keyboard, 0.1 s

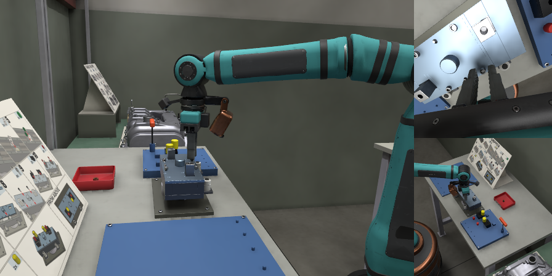R -33 251 869, 0 100 0, 11 0 99, 18. Camera 1241, 1 23 97, 100 -3 0

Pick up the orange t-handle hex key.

> a4 r8 w8 q8
